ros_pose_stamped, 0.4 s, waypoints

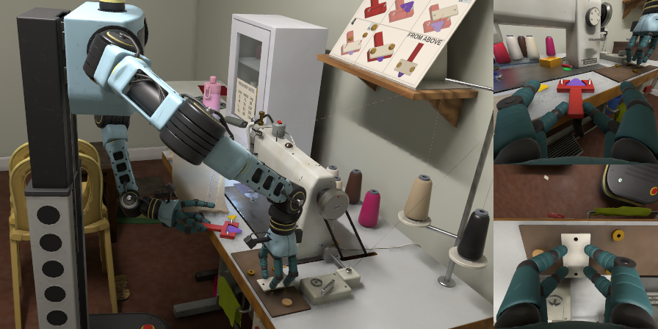R 451 -337 35, 0 0 -100, -25 97 0, 23, tips 18 -19 131, 19 20 132, -19 20 132, -19 -19 132. L 303 -44 24, 95 -29 -8, -30 -96 0, 112, tips 19 70 129, 19 -59 132, -19 -18 131, -19 18 131. Base. Camera 178 -1288 738, 17 90 -39, 99 -15 8
right_pose: {position: {x: 0.4513, y: -0.3372, z: 0.0351}, orientation: {x: -0.127, y: 0.992, z: 0.001, w: 0.002}}
right_gripper: {position: 0.0228}
right_thumb: {thumb_x: 0.0184, thumb_y: -0.0192, thumb_z: 0.1312}
right_index: {index_x: 0.0186, index_y: 0.0198, index_z: 0.1317}
right_middle: {middle_x: -0.0186, middle_y: 0.0196, middle_z: 0.1318}
right_ring: {ring_x: -0.0186, ring_y: -0.0193, ring_z: 0.1316}
left_pose: {position: {x: 0.3027, y: -0.0441, z: 0.0244}, orientation: {x: 0.728, y: -0.111, z: 0.669, w: 0.101}}
left_gripper: {position: 0.1117}
left_thumb: {thumb_x: 0.0186, thumb_y: 0.0704, thumb_z: 0.1291}
left_index: {index_x: 0.0186, index_y: -0.0590, index_z: 0.1318}
left_middle: {middle_x: -0.0186, middle_y: -0.0176, middle_z: 0.1307}
left_ring: {ring_x: -0.0186, ring_y: 0.0176, ring_z: 0.1307}
base: {forward: 0.0000, left: 0.0000, turn_left: 0.000}

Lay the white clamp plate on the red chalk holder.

right_pose: {position: {x: 0.4173, y: -0.2477, z: 0.0697}, orientation: {x: -0.297, y: 0.955, z: 0.002, w: 0.002}}
right_gripper: {position: 0.0080}
right_thumb: {thumb_x: 0.0186, thumb_y: -0.0071, thumb_z: 0.1267}
right_index: {index_x: 0.0186, index_y: 0.0010, index_z: 0.1248}
right_middle: {middle_x: -0.0186, middle_y: 0.0016, middle_z: 0.1248}
right_ring: {ring_x: -0.0186, ring_y: -0.0015, ring_z: 0.1248}
left_pose: {position: {x: 0.3022, y: -0.0439, z: 0.0245}, orientation: {x: 0.728, y: -0.111, z: 0.670, w: 0.101}}
left_gripper: {position: 0.1115}
left_thumb: {thumb_x: 0.0186, thumb_y: 0.0699, thumb_z: 0.1292}
left_index: {index_x: 0.0186, index_y: -0.0580, index_z: 0.1319}
left_middle: {middle_x: -0.0186, middle_y: -0.0043, middle_z: 0.1258}
left_ring: {ring_x: -0.0186, ring_y: 0.0042, ring_z: 0.1259}
base: {forward: -0.0001, left: -0.0001, turn_left: 0.000}
